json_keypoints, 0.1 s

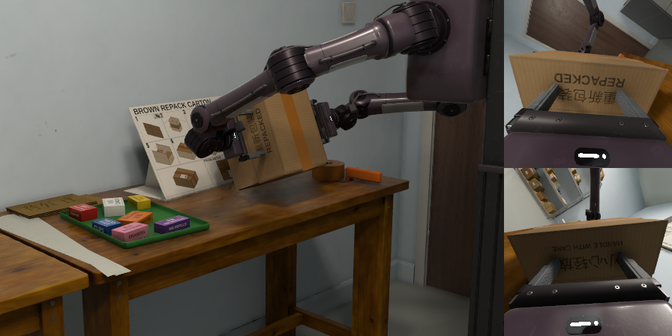R 500 -32 211, 17 98 0, 39 -7 92, 110. L 533 186 212, -16 -99 -1, -38 7 -92, 110. Base. Camera -505 1778 520, 54 -82 -21, -84 -55 0
{"right": {"points": [479.3, -150.4, 211.0, 475.2, -27.8, 151.1, 525.3, -36.6, 270.7]}, "left": {"points": [552.1, 304.8, 213.2, 508.7, 190.6, 152.3, 558.1, 181.8, 272.1]}, "base": [0.0, 0.0, 0.000]}

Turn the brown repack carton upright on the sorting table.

{"right": {"points": [480.7, -138.3, 212.3, 495.2, -19.2, 147.3, 504.1, -20.4, 277.0]}, "left": {"points": [551.9, 294.2, 213.9, 528.4, 176.8, 148.5, 536.4, 174.7, 278.0]}, "base": [0.0, -0.1, 0.000]}
